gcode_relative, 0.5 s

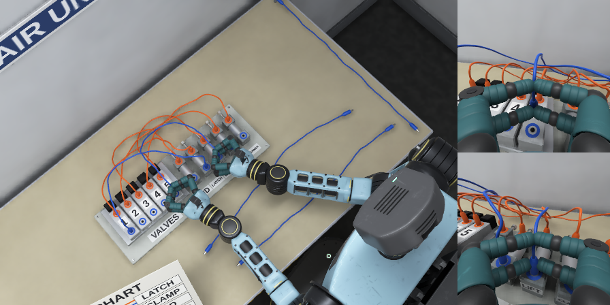R 589 -14 81, 97 19 -18, 19 -98 0, 0, tips 19 -5 107, 19 6 108, -19 11 108, -19 -10 108. L 607 152 112, 100 5 -4, 6 -100 2, 0, tips 19 6 109, 19 -6 109, -19 -7 107, -19 6 107. Base. Camera 130 343 1703, 24 -22 -94, -76 -64 -4

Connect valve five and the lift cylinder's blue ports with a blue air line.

T1 G91 G1 X-38.0 Y-7.1 Z14.5 A0.0 B0.0 C0.0 S14.8
T1 M100 (thumb) 0.0 -13.5 5.8
T1 M100 (index) 0.0 16.1 8.7
T1 M100 (middle) 0.0 13.9 8.4
T1 M100 (ring) 0.0 -14.2 8.5
T2 G91 G1 X0.1 Y0.0 Z-0.2
